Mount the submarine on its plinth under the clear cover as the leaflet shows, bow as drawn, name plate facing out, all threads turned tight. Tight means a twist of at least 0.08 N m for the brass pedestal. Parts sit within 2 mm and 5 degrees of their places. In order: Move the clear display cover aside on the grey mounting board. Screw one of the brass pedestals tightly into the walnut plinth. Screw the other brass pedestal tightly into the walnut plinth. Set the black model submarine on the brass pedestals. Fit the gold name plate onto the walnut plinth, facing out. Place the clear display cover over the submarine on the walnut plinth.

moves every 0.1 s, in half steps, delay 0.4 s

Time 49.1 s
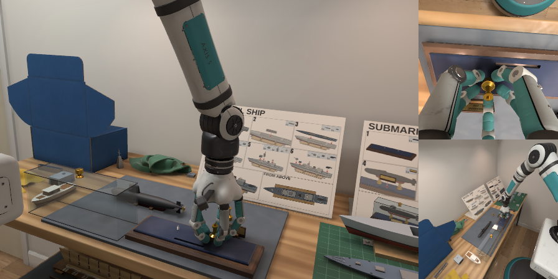C515 R509595400500600500453500588029t500477647i521493646m513518646r487518647l478493646e465447365

R499498499500396500500
R499498499500396500500
R499498499500424500500
R499498499500464500500
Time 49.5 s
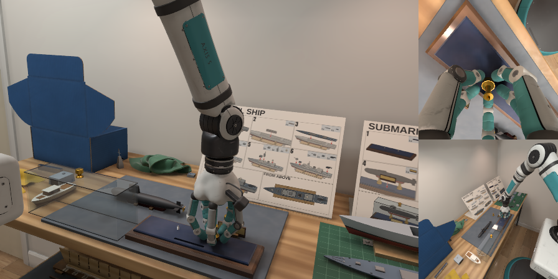C515 R509595400500600500408500539029t500477647i521493646m513518646r487518647l478493646e465447365

hold
hold
Rt500501500
Rt500504500i497501500m499498500r502497500l503501500
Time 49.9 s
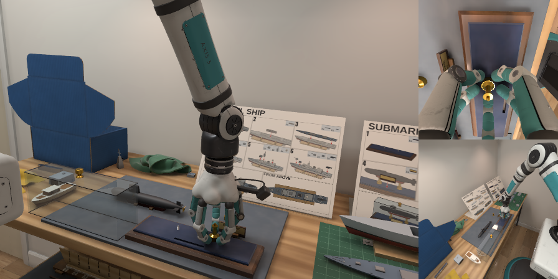C515 R509594400500600500405500469029t500477647i521493646m513518646r487518647l478493646e465447365

Rt500505500i496502500m498497500r503496500l504501500
Rt500505500
Rt500505500i496502500m498497500r503496500l504502500
R500500497500502500500t500504500i495501500m498497500r503496500l504502500
R500500497500508500500t500500499m498497500l504502500
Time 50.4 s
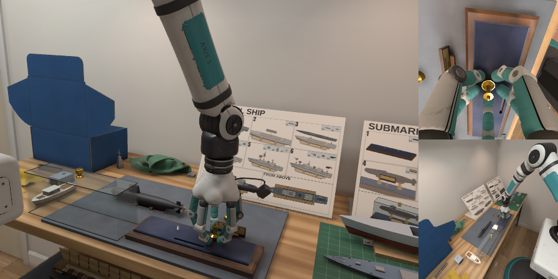C515 R509594400500600500406500467028t500478647i521493646m513518646r487518647l479493646e465447365

R499500499500544500500t500502499i499500499m499498500r501499499l501500500
R499500499500584500500t500506497i494502496m497496497r505494496l506501497
R499502499500604500500t500511495i489505493m493492494r507489492l511503493
R499502499500608500500t500513494i485506491m491489492r509486491l515504491
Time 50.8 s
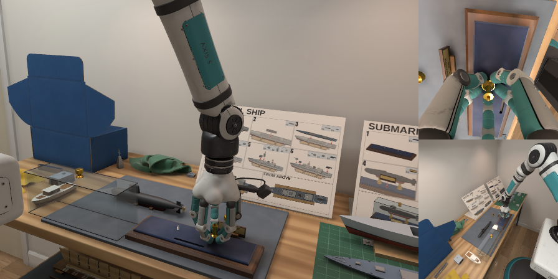C515 R509595400500600500405500468019t500483647i517495647m511515646r490514647l483495647e465447365

R499500499500608500500l514503492
R499500499500608500500t500511494
R499500499500608500500
R499500499500608500500i486504492m491490492l514502492
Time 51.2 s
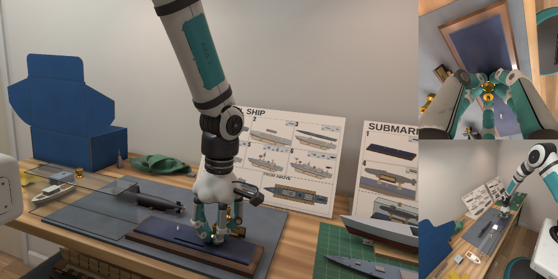C515 R509595400500600500404500528016t500485647i516495646m510513646r491513646l484496646e465447365

R499500499500608500500
R499500499500608500500
R499500499500608500500
R500500500500608500500
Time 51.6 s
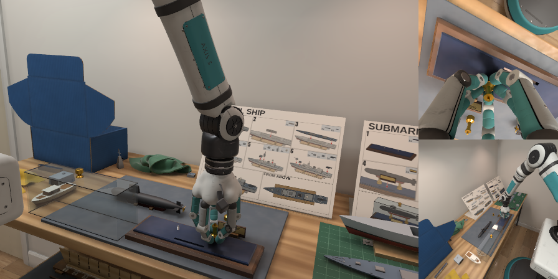C515 R509595400500600500445500583015t500485647i516496646m510513646r491513646l484496646e465447365

R500500500500608500500
R500500500501608499500m490491493
R499500499501608499500
R500500500500608500500
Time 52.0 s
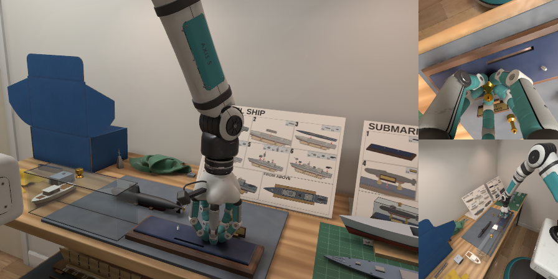C515 R509595400500600500531500595015t500485646i516495646m510513645r491513646l485496646e465447365

R500500500501608501500
R500500500501608499500
R500500500501608499500
R500500500500608500500
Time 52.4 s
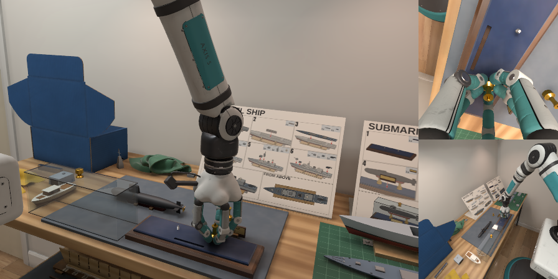C515 R509595400500600500585500553015t500485646i516495646m510513645r491513646l485496646e465447365

R501500499500608500500
R501500499500604500500r507485491l514501492
R501500499501596499500
R501500499501586499500i487507492m486493492r504484491l513500493
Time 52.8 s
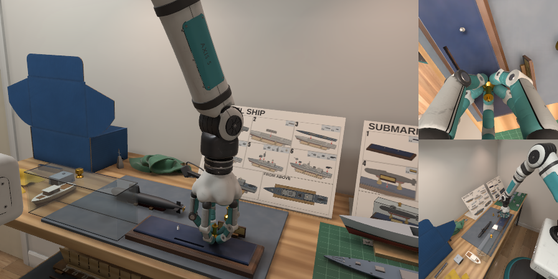C515 R509595400500600500597500477015t500485646i515495646m510513645r491513646l484496646e465447365

R500500497500576500500i489509493m484494492r502482491l513499494
R500500497500562500500i491511493r500481491l514496493
R500500497499550499500i492514493r498480491l515494493
R499500499499530499500i494516494m486494493r496479492l516492493
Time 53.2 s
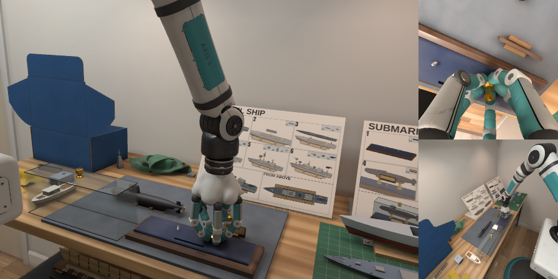C515 R509595400500600500555500417016t500485646i514493646m513511646r495515646l486496645e465447365

R499500499500512500500
Ri494517494m485495493l516490493
hold
R500500497500504500500t501513493i491519491m482493491r497475489l519489491
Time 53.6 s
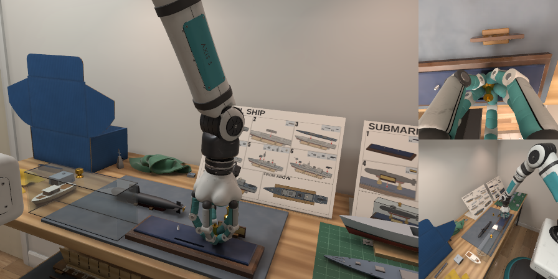C515 R509595400500600500509500400016t500485646i511490645m512511645r498516646l484499645e465447365

R500500497500516500500t501518489i485524485m478488484r500469482l526491485
R500500497500526500500t501518489i484524484m476486483r507472481l524498485
R500500497500520500500t501517489i485524485r507473482l519505487
Rt501517490m477487484l519506488
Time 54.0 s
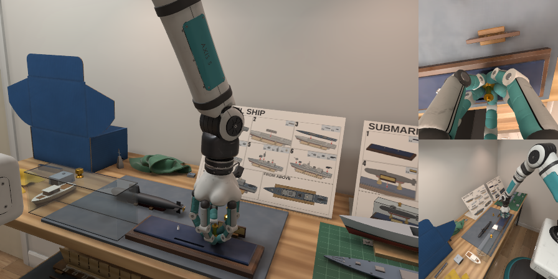C515 R509595400500600500507500400015t500485646i512490645m512511645r494515646l485499645e465447365

R499500496
Rt501517490m476487483r508471481l520505487
Rt501513493i487516489m483487488r509479486l515504491
Rt500504498i496505497m493496497r502492496l505501497
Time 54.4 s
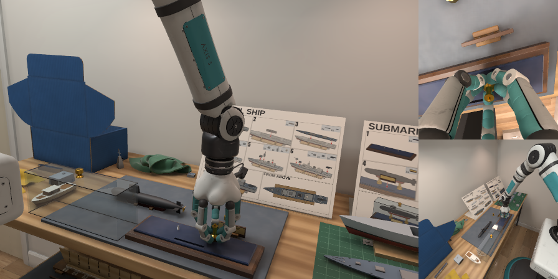C515 R509595400499600500496500400015t500486646i512491645m512511645r491513646l489491644e465447365

Rt500499500i501500500m500501500r499500500l499500500
Rr499500500
Rt500499500i501501500r499500500l499500500
R500500497t500500499i501501500m499501500r498500500
Rt500497499i503501499m500503499r497502500l498499499
Rt500492499i508501500m502508500r494505500l492499500
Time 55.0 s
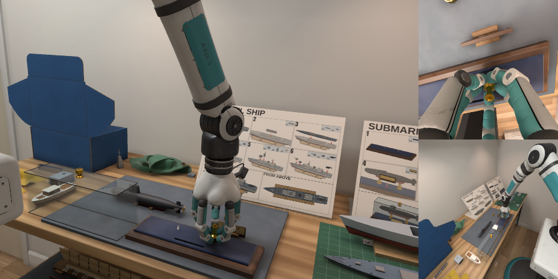C515 R509595400499600500495500400019t500484647i513489646m515511646r491515647l487491645e465447365

Rt500489500i511501500m503511500r493507500l488499501
Rt500493500i508501501m502508501r493507500l490501502
Rt500497501i504501501m500503501r495506500l495501502
Rm499501501r498503501l499502501
Rt500501500i499502500m499499500r502499500l501502500
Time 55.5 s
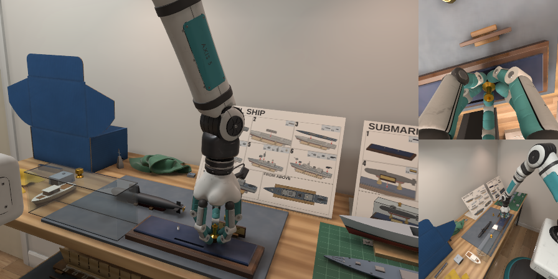C515 R509595400499600500494500400023t500481646i516490645m514514645r489516646l485490644e465447365

Rt500507497i491504496m494493496r508490496l509504496
Rt500512494i485506492m490487492r512485492l516505492
Rt500499501i502500501m500501501r500500501l498499501
hold
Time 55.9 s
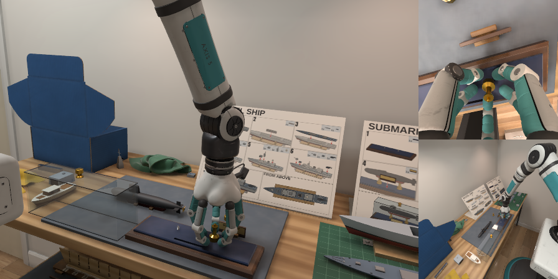C515 R509595400500600500494500400038t500474646i524491646m516521646r483523646l476491646e465447365

Rt500492504i510497505m505507505r494508505l490497505
Ri505498502m503504502r497504502l495499502
R499494499500498500500m501501501
R499468499500486500500m501501500
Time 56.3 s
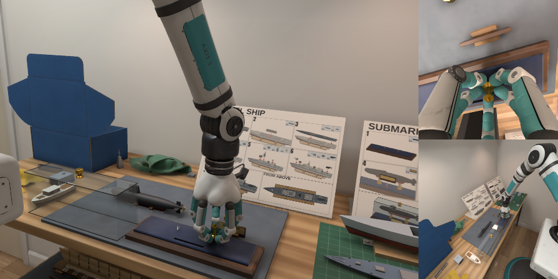C515 R509595400499600500494500400023t500480644i517494643m512516644r489516644l483494644e465447365

R501440501500468500500r500499500
R503432509501442499500r500499500l501500500
R504442516500418500500
R505458526500406500500
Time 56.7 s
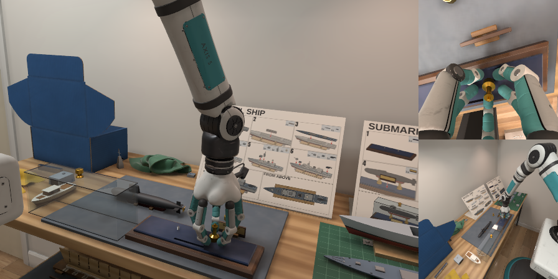C515 R509595400500600500495500400035t500475647i524492647m515521647r485521647l476492647e465447365

R509470533500404500500
R511484537500406500500
R512494538500406500500
R511502537500404500500
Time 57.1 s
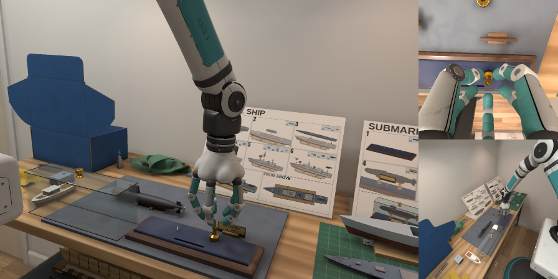C515 R510582402500600500535500406035t500475647i525492647m515521647r485521647l476492647e460441361

R512506536500404500500
R511510534500404500500
R509512535500404500500
R511512537500406500500
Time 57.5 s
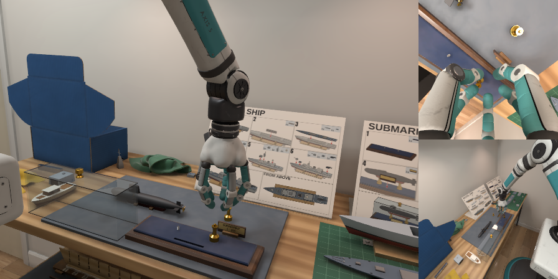C515 R512578410500600500587500451035t500475647i525492647m515521647r485520647l476492647e459442364

R512512538503406500500
R511514540503404500500
R512518541500406500500
R514526543500412500500
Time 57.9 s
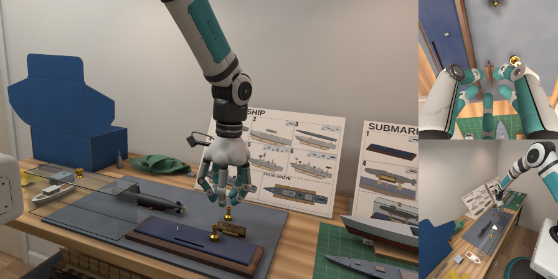C515 R515581419500600499596500529035t500475647i525492647m515521647r485520647l476492647e462448370

R512532538501424499500
R505522523501454499500
R501506507
hold
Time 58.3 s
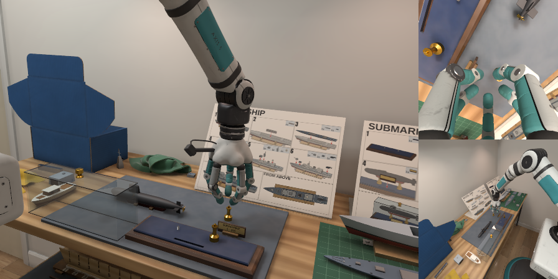C515 R517584427500600500562500579035t500475647i525492647m515521647r485520647l476492647e463453374

hold
hold
R500516497
R500532497
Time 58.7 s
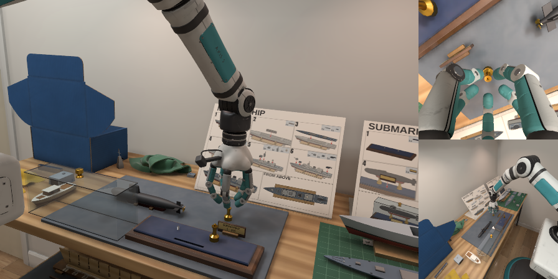C515 R519589433500600500530500595035t500475647i525492647m515521647r485520647l476492647e465459378

R500538497
R499534499
R499528499
R499522499
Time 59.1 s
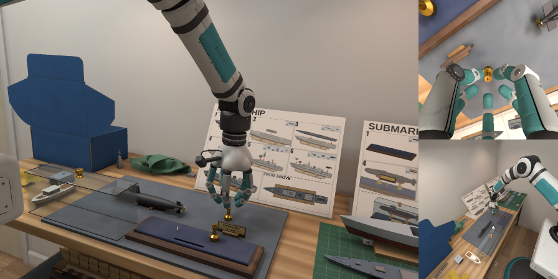C515 R519590432500600500530500595035t500475647i525492647m515521647r485520647l476492647e466460378

R499514499
R499510499
hold
hold
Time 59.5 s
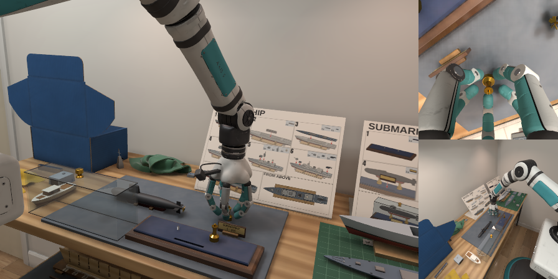C515 R519598432500600500530500595035t500475647i525492647m515521647r485520647l476492647e468465380

Rt500502500i498501500m499499500r502498500l502501500
Rt500506500i495502500m497496500r504496500l505502500
Rt500509500i492503500m495493500r506493500l509503500
Rt500506500i492503500m494491500r504495500l506502500
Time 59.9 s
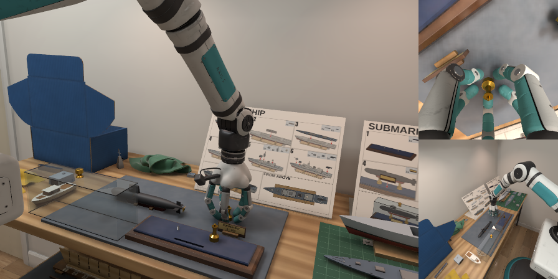C515 R519600432500600500530500595035t500475647i525492647m515521647r485520647l476492647e468466380

Rt500506500m497495500r504494500l506502500
Ri495502500m497495500r504495499
Rt500504498i495501497m497496497r504494496l506502497
Rt500507495i490503493m494491493r507490493l511503493
R497498494499498501500t500508495i488504492m492490492r508489492l513504492
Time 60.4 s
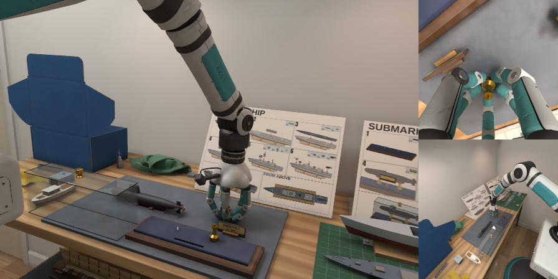C515 R519600433500600500530500595021t500482647i518494647m511515647r488516648l483495647e468466380

R493480493500492500500t500508495
R486460489500482500500t500507496i490504494m494492494r507492494l511503494
R472456477500454500500t500505497i492503496m495493496r506494496l509502495
R459466467500428500500
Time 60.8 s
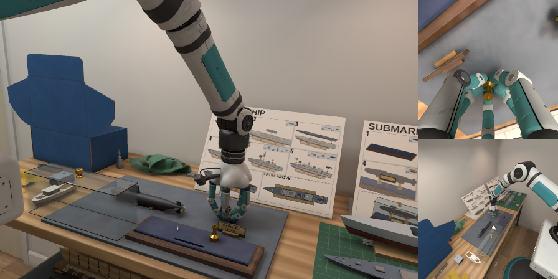C515 R519600432500600500530500595017t500484646i516495646m510513646r490513647l485495646e468466380

R455474465500414500500t500506497m495492495r506493495
R459480467500412500500t500507496i490504494m493491494r507492494l511502494
R462484470500412500500t500508496i488505493m492490493r508491493l512503493
R465486473500414500500m492490493l513503493
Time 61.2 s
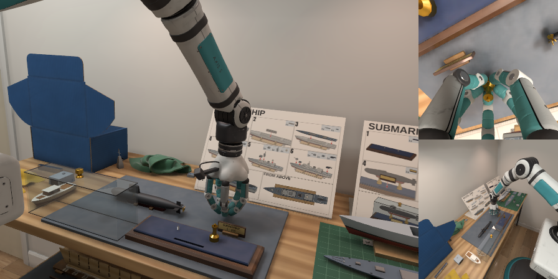C515 R515594429500600500506500600017t500484646i516495646m510513646r490513646l485496646e464457377

R466486471499414501500r508491494
R466486471499412501500t500508496
R464486471500412500500l513502493
R462486470500414500500
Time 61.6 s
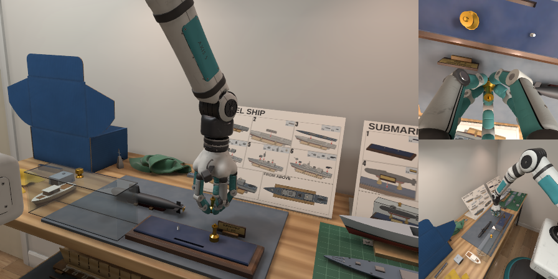C515 R506590422500600501445500583016t500484646i516495646m510513646r490513646l485496646e460449373

R461484468500414500500
R459486467500414500500
R459490467500422500500
R462496470499438501500
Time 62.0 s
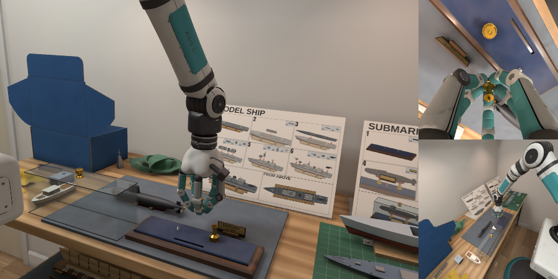C515 R499587417500600500406500533016t500485646i516495646m510513646r490513646l485495646e455443370

R478498480499464501500
hold
R500498497500498500500t500507496i490505494m494491494r507493495l511501494
Rt500505497i492505495m495493495r506494496l509501495
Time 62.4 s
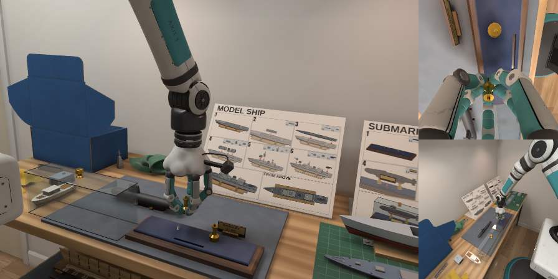C515 R491585411500600500402500480016t500485646i516495646m510513646r490513646l485495646e452439367

R499500499
R500512500
R500524500
R500528500
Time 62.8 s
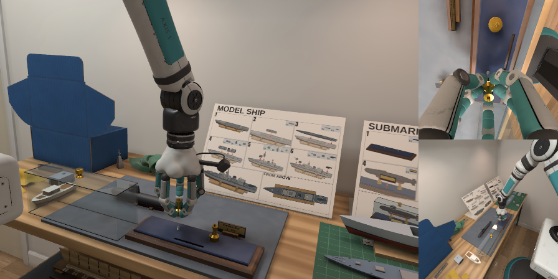C515 R488585408500600500407500464016t500485646i516495646m510513646r490513646l485495646e451438366

R499526499
R500520497
R500514497
R501508499
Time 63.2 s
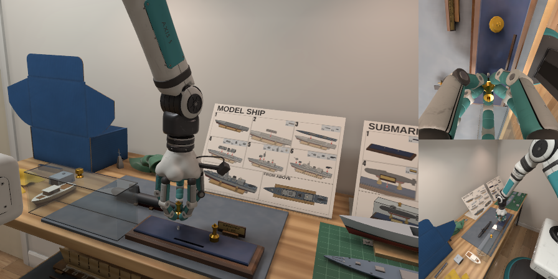C515 R488589409500600499407500464017t500484646i516495646m510513646r490514646l485495646e453440369

R499506499
R499504499
hold
hold
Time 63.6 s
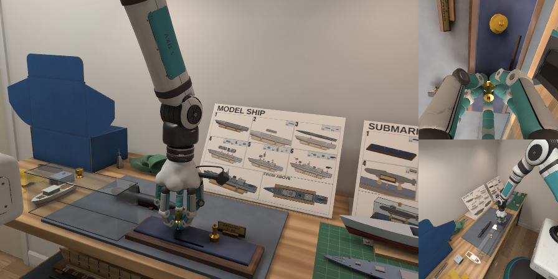C515 R488593409500600500407500464017t500484646i516495646m510513646r490514646l485495646e454443370

hold
R500500497
R500504497501506499500
R500502497501542499500
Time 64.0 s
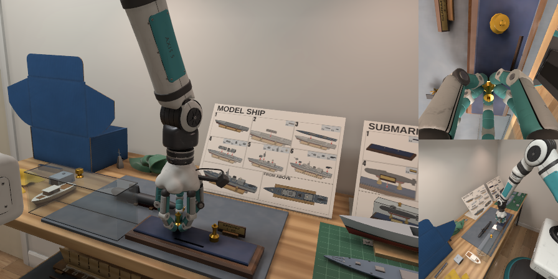C515 R488594409500600500407500464017t500484646i516495646m510513646r490513646l485495646e454443371

R499500499500582500500t501506497i490504494m494491495r507494496l510501495
R499502499501602501500t501507497i488505494m493490494r508493495l511502494
R499502499500606500500t501508496i487505492m493489493r508492494l513502493
R499500499500606500500i487506492m492490493
R499500499500604500500t501508496
